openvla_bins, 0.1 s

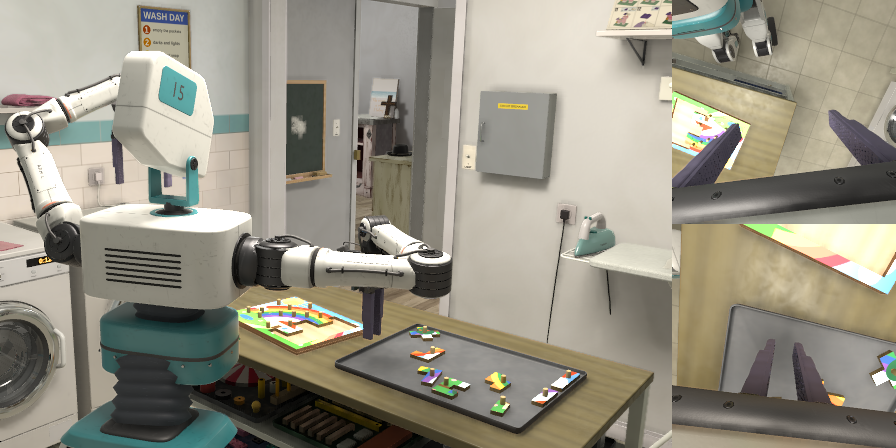R 88 264 1726, -2 98 22, 57 -17 81, 26. L -500 -112 1836, -2 98 21, -97 -7 25, 128. Base. Camera 697, 2 -98 -21

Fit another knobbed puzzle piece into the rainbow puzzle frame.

142 131 116 128 129 128 52 128 128 128 128 128 128 255 128 128 128
